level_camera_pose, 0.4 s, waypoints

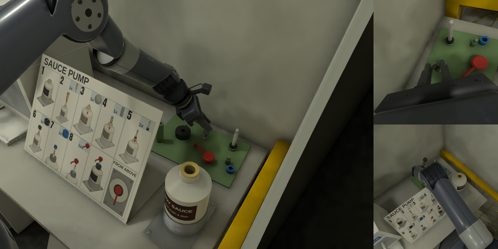R 104 548 628, 63 77 7, 12 0 -99, 24. Base. Camera 613, 4 66 75, 100 -7 0
R526637407563577507512500401024 B500500500

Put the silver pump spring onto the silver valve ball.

R526636407563577507512500401018
